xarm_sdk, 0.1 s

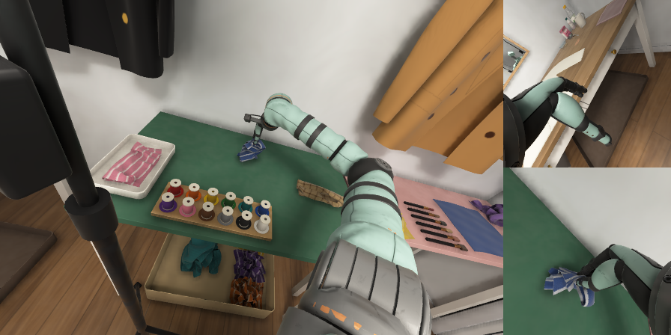R 488 -650 110, 4 2 -100, 56 -83 1, 0, tips 12 30 105, 18 40 105, 5 40 105. L 666 220 168, 0 0 -100, -99 -16 0, 81, tips 13 10 103, 18 -89 104, 3 -89 105. Base. Head -55 30. Camera 212 -76 498, 31 -71 -63, -78 -57 26
right.set_servo_cartesian([488.3, -650.0, 109.8, 179.5, -2.7, 34.3])
right.set_gripper_position(0)
right.move_thumb(11.7, 30.0, 105.1)
right.move_index(18.2, 39.9, 104.7)
right.move_middle(4.8, 40.2, 104.8)
left.set_servo_cartesian([666.3, 219.8, 168.2, 179.9, -0.1, -80.7])
left.set_gripper_position(850)
left.move_thumb(12.7, 10.3, 103.3)
left.move_index(17.8, -89.0, 104.3)
left.move_middle(3.4, -89.5, 105.3)
base.move(0.0, 0.0, 0.0)
head.move(-55.1, 29.9)

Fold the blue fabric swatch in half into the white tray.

right.set_servo_cartesian([491.9, -647.5, 135.8, 179.4, -4.7, 34.8])
right.move_thumb(16.1, 60.4, 90.5)
right.move_index(15.5, 23.1, 95.4)
right.move_middle(4.1, 32.3, 99.6)
left.set_servo_cartesian([666.5, 219.7, 168.0, 179.9, -0.1, -80.7])
